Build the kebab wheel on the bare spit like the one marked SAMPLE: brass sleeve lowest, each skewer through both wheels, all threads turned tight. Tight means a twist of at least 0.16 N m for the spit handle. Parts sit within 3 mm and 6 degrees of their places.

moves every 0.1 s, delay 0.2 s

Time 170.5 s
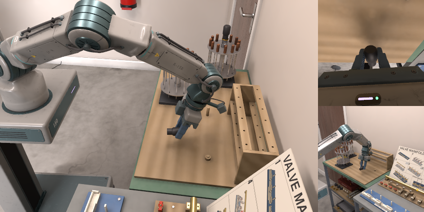C538 R517654415467594499500499400028e461555400

R501450510500502494500e480468507
R502454518500504490500e476465508
R502463524500505486500
R503473527499505484500
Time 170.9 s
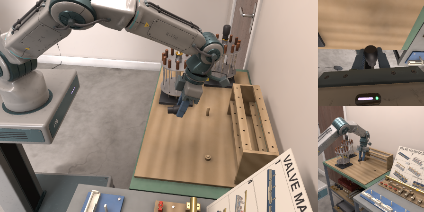C538 R518633419476597500497499400028e452541402

R503480527499505483500
R503484527499506483500
R503487527499506482500
R504489528498506482500
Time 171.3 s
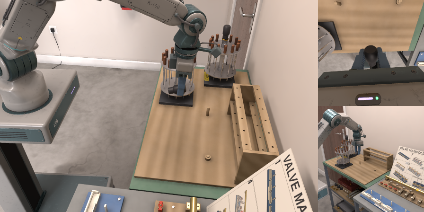C538 R519623431500600499489499401028e442528409

R504490528498506483500
R503490527497505483500
R503489527497505483500
R503489527496506483500
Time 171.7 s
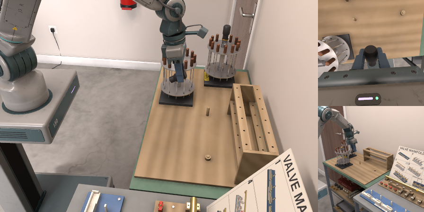C538 R521618443526596495481500402028e433519420

R503489526496506483500e485488531
R502489526495506483500e487491530
R502488526495506483500
R502488527495506483500
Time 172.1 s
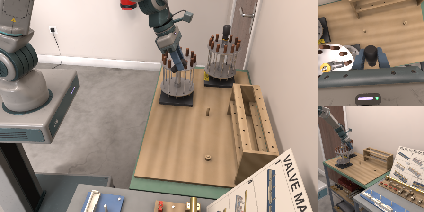C538 R522614454548587486473500404028e427513433

R502488526495506483500
R502488525494506483500
R502487525494506483500
R502487526494506483500
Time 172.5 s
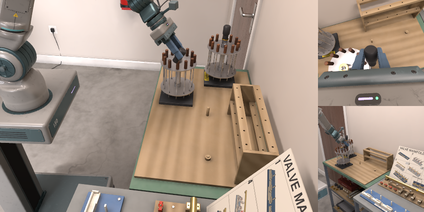C538 R523608467568569473464500407028e425512445

R501486526493506484500
R501487526493506484500
R501491526493506484500
R501496524493506485500
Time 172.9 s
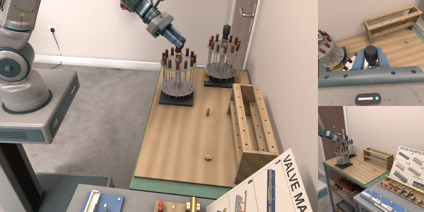C538 R523603477578551463457500410028e429515454

R500506517494504489500
R499513509497502494500
R499511502
hold
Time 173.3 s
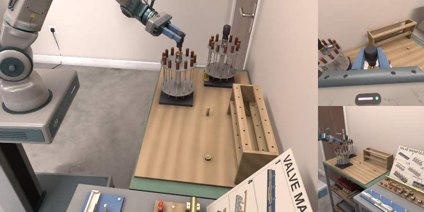C538 R523605485582534454451501413028e436522463

R500500500
hold
R500500500
R500503500
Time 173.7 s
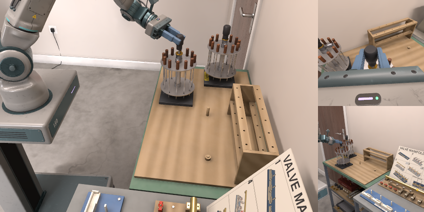C538 R523606485582534454451501413028e437523463

R500505500
R500505500499500500500
R500505500
R500505500
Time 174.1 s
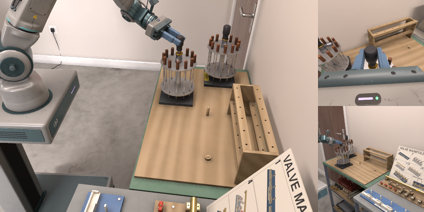C538 R523607485582534454451500413028e438523464

R500504499
R499502500
R500502500
hold
hold
